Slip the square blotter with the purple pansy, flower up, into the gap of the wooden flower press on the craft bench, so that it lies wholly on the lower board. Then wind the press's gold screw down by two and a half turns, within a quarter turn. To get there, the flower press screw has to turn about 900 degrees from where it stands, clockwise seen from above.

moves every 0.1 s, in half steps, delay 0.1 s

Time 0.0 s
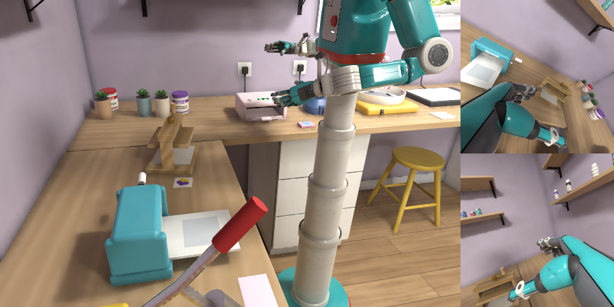C527 R542552570430522432429470563064t510492581i514569582m503570583r492570580l481569568e610528550 L538559458460519590582464544063t510508581i514431582m503430583r492430580l481431568e618536446

hold
Rm500499500
Ri499500500m500487499r500493501l500499501
Rt500500499i497500499m500471490r500472496l501484505
Ri496500498m501464475r501461481l504464497
Rt500500498i497500498m502474472r502468465l505460478
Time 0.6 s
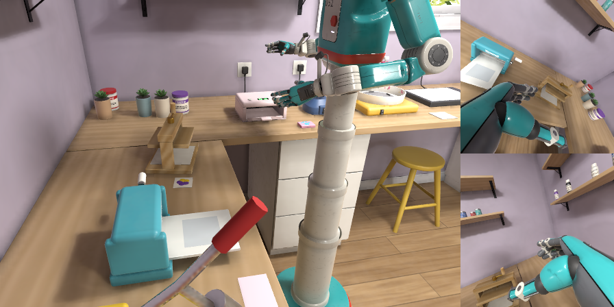C527 R542552570430522432429470563055t510493581i512568582m502547577r492550579l482558572e610528550 L538559458460519590582464544063t510508581i514431582m503430583r492430580l481431568e618536446

Rm501489480r502485469l503476470
hold
Rm500499496r500500495l500500490
Rm500500497l500500496
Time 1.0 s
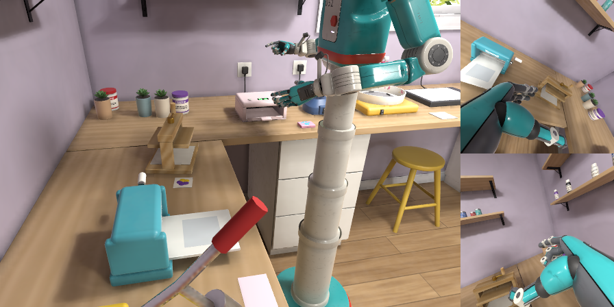C527 R542552570430522432429470563046t510493579i510569580m504529552r494526545l486525543e610528550 L538559458460519590582464544063t510508581i514431582m503430583r492430580l481431568e618536446

R497500499l500501498
R489504497498502501500l500500499
R474508491493506504500l500500499
R458514486489510506500 L499500498
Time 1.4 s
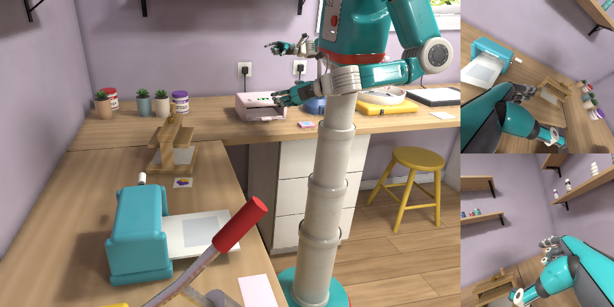C527 R540553570429521432429471564047t510493579i510569580m504529549r493527544l486526540e609528550 L538559458460519590582464545063t510508581i514431582m503430583r492430580l481431568e618536447

R439518480485514505500e470526493
R421522471480516504500e460530492
R407524459476516504500e447536486
R392522446473516500500e437538480
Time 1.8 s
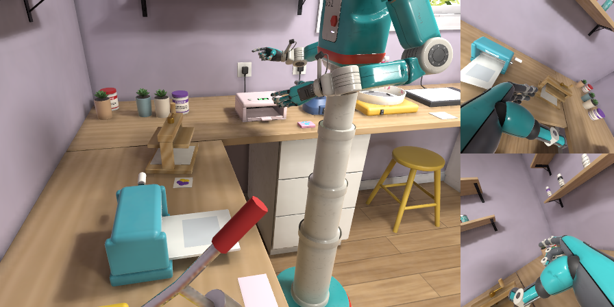C527 R525557565422509438438477575047t510493579i510569580m504529549r493527544l486525539e602534548 L538559458460519590582464545063t510508581i514431582m503430583r492430580l481431568e618536446

R379518430472512497500e426536480
R370510409472504490500e417532476
R366500390474496485500e407524473
R369484372477488480500e402516470
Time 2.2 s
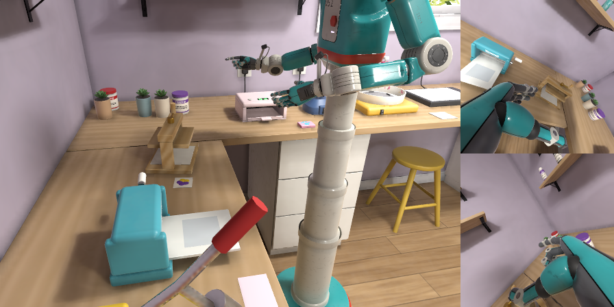C527 R498560549419499442442496581047t510493579i510569580m504529549r493527544l486525539e586542543 L538559458460519590582464545063t510508581i514431582m503430583r492430580l481431568e618536446

R378468354484480476500
R392454341494470475500
R413442335505462475500e396480470
R437432337515458476500e401470467
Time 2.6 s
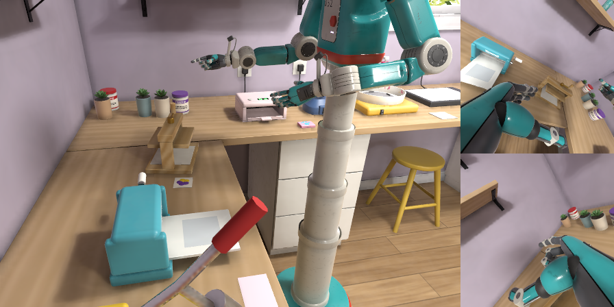C527 R472552516430507429430514570047t510493579i510569580m504529549r493527544l486525539e564543537 L538559458460519590582464545063t510508581i514431582m503430583r492430580l481431568e618536446

R461428345526456477500e405458472
R482430365536456480500
R499436387543458484500
R510444408548462487500e430440478
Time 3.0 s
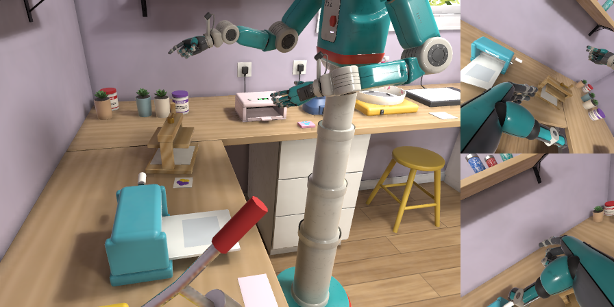C527 R465539484458533415414515548047t510493579i510569580m504529549r493527544l486525539e544535531 L538559458460519590582464544063t510508581i514431582m503430583r492430580l481431568e618536447

R516450432551468490500e438438482
R518458457553474494500e449438485
R517464476549480495500e458442488
R515470489543486497500e467448490
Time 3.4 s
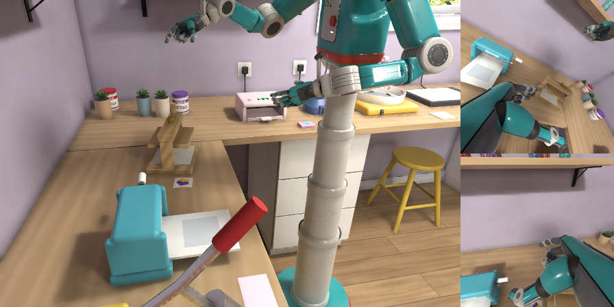C527 R468530471480566428405506532047t510493579i510569580m504529549r493527544l486525539e531522527 L538559458460519590582464544063t510508581i514431582m503430583r492430580l481431568e618536447

R512476498537490497500e476458491
R509480503530492497500e485466492
R508486506521494500500e488474495
R506492504513498500500
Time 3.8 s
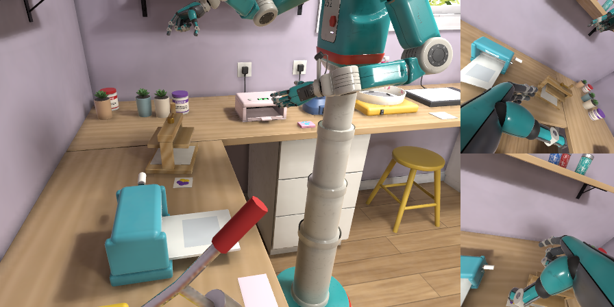C527 R470526471486583446403501526047t510493579i510569580m504529549r493527544l486525539e526513525 L538559458460519590582464544063t510508581i514431582m503430583r492430580l481431568e618536447

R506496504
hold
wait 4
R505498503
hold
